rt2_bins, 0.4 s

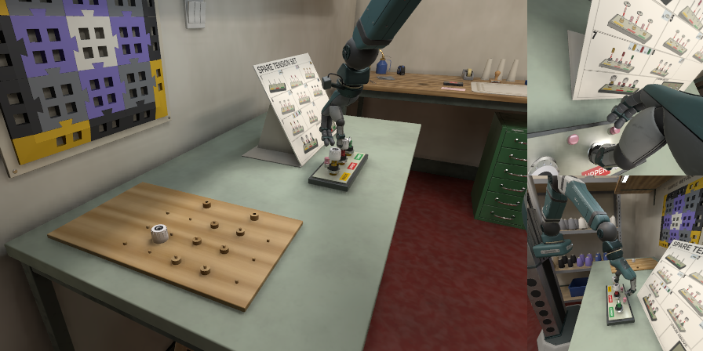R 443 -473 79, -16 21 -96, 59 -76 -27, 45, tips 18 12 125, 24 73 125, 7 73 125. Base. Camera 316 395 375, 32 -85 -42, -93 -35 0

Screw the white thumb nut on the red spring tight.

0 125 113 128 127 127 124 176 126 133 128 128 128 128 128 128 128 128 128 128
